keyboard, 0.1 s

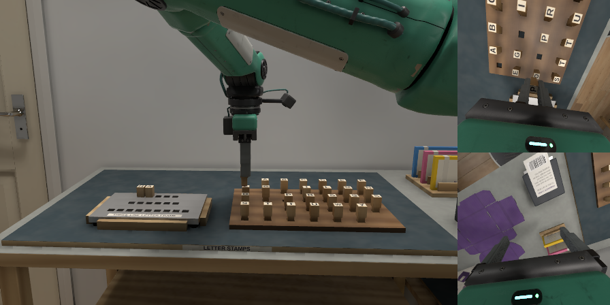R 620 74 779, 0 100 0, -95 0 30, 110. L 35 211 780, 1 100 1, -6 1 -100, 16. Base. Camera 320, 0 22 98, 100 1 0

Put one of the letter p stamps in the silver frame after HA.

L> a23 w5 x16
